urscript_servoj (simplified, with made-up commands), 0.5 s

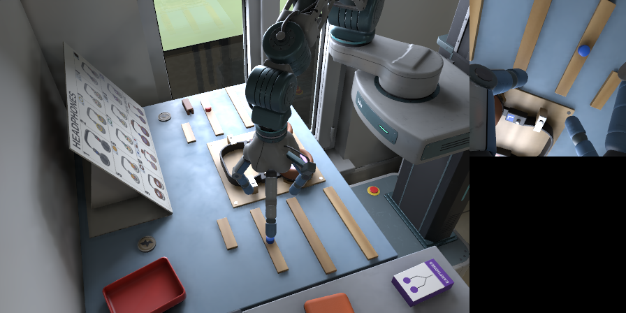R joints 58 -99 41 83 0 56 64, 488 159 80, -1 0 -100, 93 -38 -1, 76, tips 0 -47 158, 124 0 138, 0 48 158, -124 0 138. Torso joints 552. Camera 716 716 768, -19 -69 -70, -95 31 -5
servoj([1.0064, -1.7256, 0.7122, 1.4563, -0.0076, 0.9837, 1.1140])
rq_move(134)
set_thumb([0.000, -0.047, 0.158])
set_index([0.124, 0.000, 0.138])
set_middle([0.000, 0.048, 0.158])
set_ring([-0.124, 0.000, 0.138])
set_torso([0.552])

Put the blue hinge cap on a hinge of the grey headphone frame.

servoj([0.7736, -1.5646, 0.8812, 1.2406, -0.0072, 1.0270, 1.0424])
rq_move(191)
set_thumb([0.000, -0.032, 0.157])
set_middle([0.000, 0.031, 0.157])
set_ring([-0.123, 0.000, 0.138])
set_torso([0.551])
